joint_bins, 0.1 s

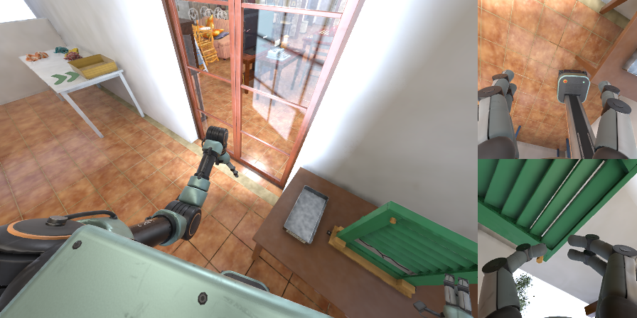R joints -53 54 92 -98 -56 119, 341 -599 376, 93 -37 1, 25 63 73, 28, tips 0 -23 129, 12 22 131, -12 22 130. L joints 25 0 83 0 -109 90, 545 237 332, 0 0 -100, 0 -100 0, 126, tips 0 75 145, 12 -74 147, -12 -74 147. Torso joints 937. Base. Head 17 50. Camera 126 21 980, 61 19 -77, 29 -96 0

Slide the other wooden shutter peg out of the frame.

135 120 133 126 135 132 57 128 128 128 128 128 128 128 128 128 128 128 128 128 128 128 255 128 128 128 128 128 128 128 128 128 128 128 128 128 128 128
